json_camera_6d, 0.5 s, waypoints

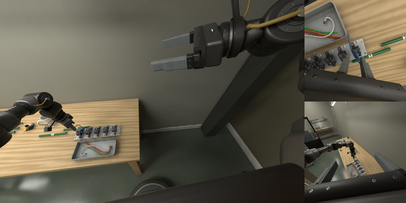R 27 -123 257, -92 0 40, 26 -75 61, 110. L -565 188 720, 0 69 73, -89 -33 31, 30. Base. Head -9 47. Camera 1629, 0 -69 -73
{"right": {"position": [0.027, -0.123, 0.257], "rotation": [-0.299, -0.663, -0.686, 0.260, -0.749, 0.610], "gripper": 0.110}, "left": {"position": [-0.565, 0.188, 0.720], "rotation": [-0.449, 0.648, -0.615, -0.893, -0.326, 0.309], "gripper": 0.030}, "base": [0.000, 0.000, 0.000], "head": [-0.160, 0.814]}

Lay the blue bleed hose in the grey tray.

{"right": {"position": [0.027, -0.123, 0.257], "rotation": [-0.299, -0.663, -0.686, 0.260, -0.749, 0.610], "gripper": 0.110}, "left": {"position": [-0.558, 0.190, 0.719], "rotation": [-0.990, -0.104, 0.098, 0.143, -0.719, 0.680], "gripper": 0.030}, "base": [0.000, 0.000, 0.000], "head": [-0.160, 0.814]}
